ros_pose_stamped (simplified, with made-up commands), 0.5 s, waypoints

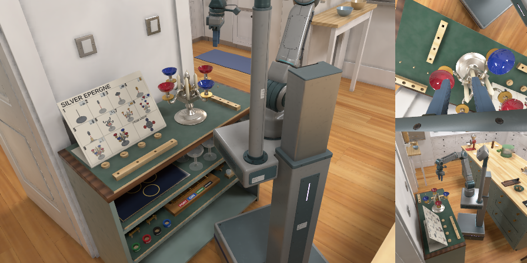R 428 82 392, 4 5 -100, -81 58 0, 32. Base. Camera -857 609 839, 79 -25 -55, -34 -94 -7
pose: {position: {x: 0.4280, y: 0.0816, z: 0.3919}, orientation: {x: -0.458, y: 0.889, z: 0.015, w: 0.030}}
gripper: {position: 0.0318}
base: {forward: 0.0000, left: 0.0000, turn_left: 0.000}

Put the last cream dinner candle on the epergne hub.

pose: {position: {x: 0.4223, y: 0.0617, z: 0.4141}, orientation: {x: -0.456, y: 0.890, z: 0.001, w: -0.001}}
